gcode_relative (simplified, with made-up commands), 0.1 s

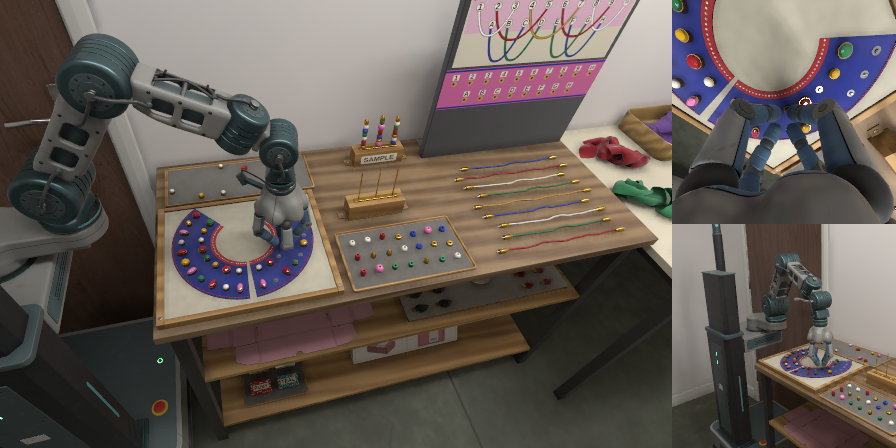R -11 -574 62, 0 0 -100, 2 -100 0, 17, tips 0 -18 158, 19 0 157, 0 18 157, -18 0 157. Base. Camera -612 -480 787, 63 -23 -74, -26 -96 7

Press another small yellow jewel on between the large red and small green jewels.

G91 G1 X21.6 Y-1.6 Z-0.1 A0.0 B0.1 C2.6 S18.8
